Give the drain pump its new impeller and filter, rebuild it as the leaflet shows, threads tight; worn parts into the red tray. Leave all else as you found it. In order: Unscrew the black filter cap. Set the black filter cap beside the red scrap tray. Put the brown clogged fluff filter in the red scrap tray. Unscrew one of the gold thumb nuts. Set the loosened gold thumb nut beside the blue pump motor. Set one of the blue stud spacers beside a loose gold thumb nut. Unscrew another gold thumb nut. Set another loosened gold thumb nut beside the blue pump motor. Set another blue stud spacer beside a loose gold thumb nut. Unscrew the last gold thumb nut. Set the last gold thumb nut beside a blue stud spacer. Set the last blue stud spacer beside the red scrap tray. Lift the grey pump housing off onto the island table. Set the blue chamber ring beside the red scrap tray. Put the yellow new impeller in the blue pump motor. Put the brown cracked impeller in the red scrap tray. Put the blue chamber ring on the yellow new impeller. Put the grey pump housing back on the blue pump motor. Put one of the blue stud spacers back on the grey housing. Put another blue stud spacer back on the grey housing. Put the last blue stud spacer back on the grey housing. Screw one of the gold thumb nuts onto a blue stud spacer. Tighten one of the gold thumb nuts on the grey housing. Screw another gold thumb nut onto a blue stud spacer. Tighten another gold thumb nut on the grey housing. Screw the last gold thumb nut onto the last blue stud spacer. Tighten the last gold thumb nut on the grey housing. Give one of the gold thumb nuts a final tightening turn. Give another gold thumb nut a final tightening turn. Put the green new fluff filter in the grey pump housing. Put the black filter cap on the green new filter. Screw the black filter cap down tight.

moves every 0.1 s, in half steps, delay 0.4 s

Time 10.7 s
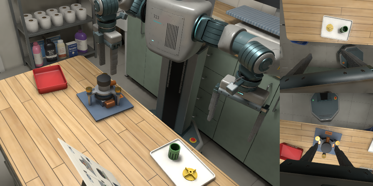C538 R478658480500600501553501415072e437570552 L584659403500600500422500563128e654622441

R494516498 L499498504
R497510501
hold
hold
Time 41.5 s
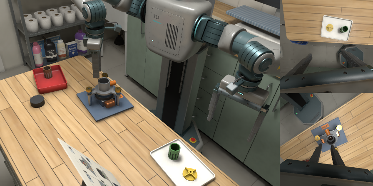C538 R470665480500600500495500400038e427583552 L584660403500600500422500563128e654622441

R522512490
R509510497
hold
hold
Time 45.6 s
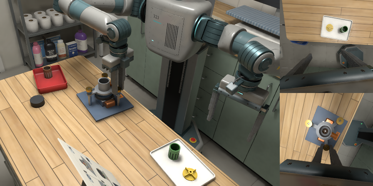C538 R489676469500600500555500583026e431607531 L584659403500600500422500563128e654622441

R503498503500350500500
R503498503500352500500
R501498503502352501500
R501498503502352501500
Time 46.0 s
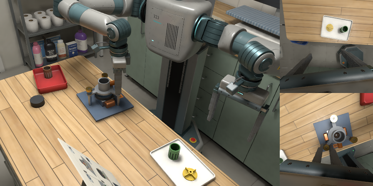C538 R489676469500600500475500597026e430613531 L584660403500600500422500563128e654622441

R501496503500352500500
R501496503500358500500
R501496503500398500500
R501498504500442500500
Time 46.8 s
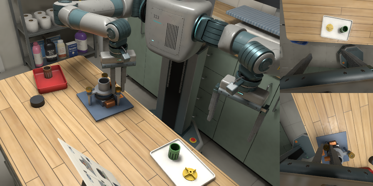C538 R489676469500600500405500470026e430620529 L584660403500600500422500563128e654622441

R501498504500500500510
R501498504500500500509
hold
R499498502
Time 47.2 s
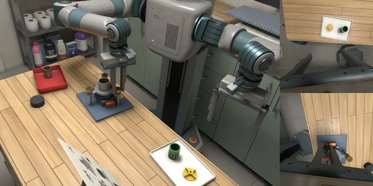C538 R489676469500600500408500461026e430620529 L584660403500600500422500563128e654622441

R499498502500526500500
R499498502500570500500e504484499
R499498502500612500500
R499498502500638500500
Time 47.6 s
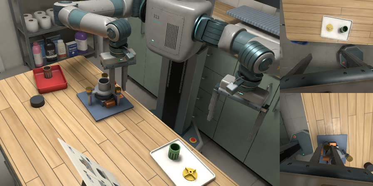C538 R489676469500600500408500461035e430620529 L584659403500600500422500563128e654622441

R499496502500646500500
R499498504500650500500
R499498504500650500500
R501498504500650500500
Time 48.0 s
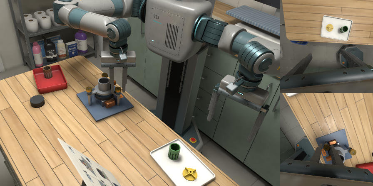C538 R489676469500600501400500500035e430618529 L584660403500600500422500563128e654622441

R501498503500648500500e506474502
R501498504500648500500
R499498502498650499500
R499498504498650499500
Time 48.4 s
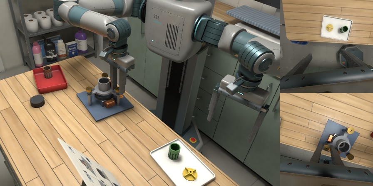C538 R489676469500600500433500574035e430615530 L584660403500600500422500563128e654622441

R499498502498650499500
R499498504500648500500
R501496503500648500500e509466503
R501498504500650500500
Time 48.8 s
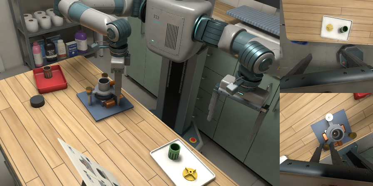C538 R489676469500600500511500599035e431611531 L584660403500600500422500563128e654622441

R499496502500650500500
R499498504500650500500
R499498502500648500500
R499498502500648500500e516462503
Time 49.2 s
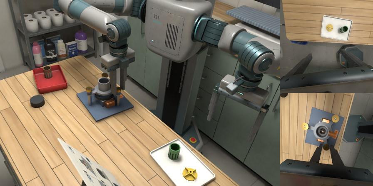C538 R489676469500600500581500558035e432606532 L584659403500600500422500563128e654622441

R501498503500650500500
R501498504499650502500
R501498504499624502465
R499498504500578500500
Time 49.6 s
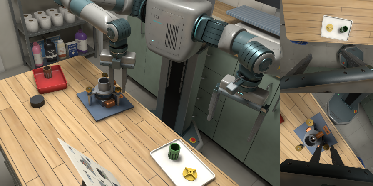C538 R489676469500600500597500477035e433601532 L584659403500600500422500563128e654622441

R499498502498536499500
hold
R499498502498476499500
R499498502500428500500
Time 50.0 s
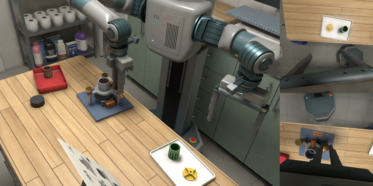C538 R489676469500600500553501415026e436594533 L584659403500600500422500563128e654622441

R499498502500382500500
R499498502500356500500
R499498502500348500500
R499498502500346500500e488540492
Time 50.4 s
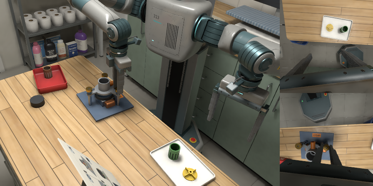C538 R489676469500600500551500414026e436593534 L584659403500600500422500563128e654622441

R500498500500346500500
R500496500501344498500
R502496501501344498500
R502496501501344498500
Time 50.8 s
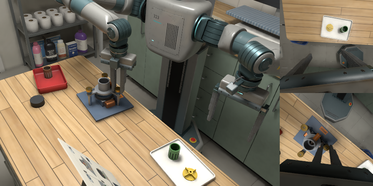C538 R489676469500600500597500474026e434599533 L584659403500600500422500563128e654622441

R502496501501346498500e494534494
R502496501501346498500
R502496501501346498500
R501496503501348498500
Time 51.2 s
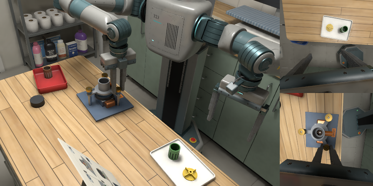C538 R489676469500600500582500558026e432605532 L584659403500600500422500563128e654622441

R501496503501350498500
R501496503500352500500
R501496503500352500500e499520496
R501496503500352500500
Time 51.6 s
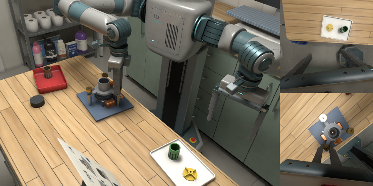C538 R489676469500600500508500600026e431610531 L584659403500600500422500563128e654622441

R501496503500352500500
R501496503500352500500
R501496503500352500500
R501496503500352500500
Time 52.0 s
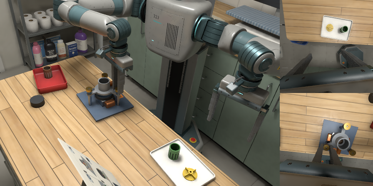C538 R489676469500600500431500573026e430615530 L584660403500600500422500563128e654622441

R501496503500360500500
R501496503500400500500
R501496503500444500500
hold
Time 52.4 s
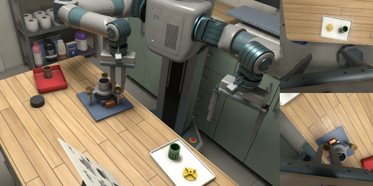C538 R489676469500600500400500498026e430618529 L584659403500600500422500563128e654622441

hold
hold
hold
R499496502500500500510
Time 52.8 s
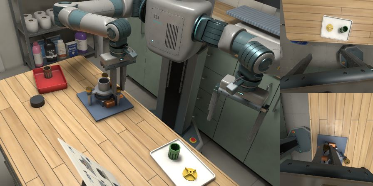C538 R489676469500600500415500447026e430621529 L584659403500600500422500563128e654622441

hold
hold
hold
R499500504500524500500
R501500504500570500500e502486501
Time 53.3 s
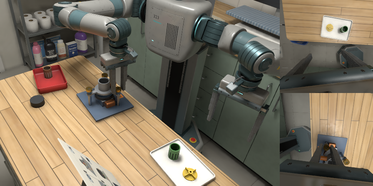C538 R489676469500600500416500446036e430621529 L584659403500600500422500563128e654622441

R501498504500612500500e504454506
R501498504500636500500e506444508
R499498504500646500500
R499498504500650500500
R499498502500652500500
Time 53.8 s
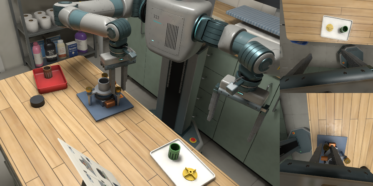C538 R489676469500600500410500456036e430620529 L584660403500600500422500563128e654622441

R499498502498654499500e505470504
R501498504498652499500
R501496504498646499500
R499498504500642500500e504488501
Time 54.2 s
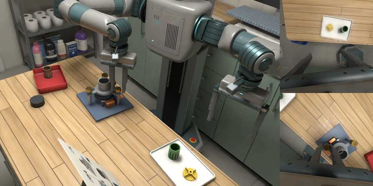C538 R489676469500600500406500533036e431612530 L584660403500600500422500563128e654622441

R499498502500644500500
R499498502500648500500
R499498502498652499500
R501498504498654499500
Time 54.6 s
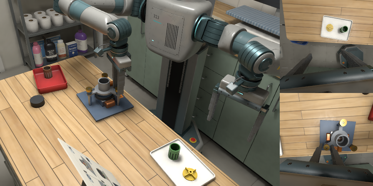C538 R489676469500600500463500593036e431607531 L584659403500600500422500563128e654622441

R501498504498654499500e511466506
R499496502498654499500
R499498502500654500500
R499498502500654500500
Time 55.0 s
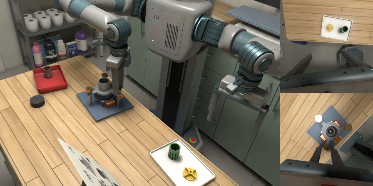C538 R489676469500600500544500590036e432604532 L584660403500600500422500563128e654622441

R499498504500656500500e520456504
R499498504500656500500
R501498504500656500500
R501498504500646500465
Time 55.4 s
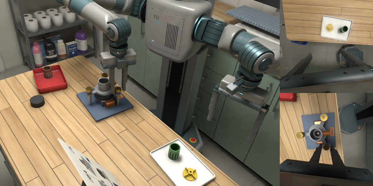C538 R489676469500600500597500525036e434598533 L584660403500600500422500563128e654622441

R499498502500606500500
hold
R499498502499522502500
R499498502499498502500
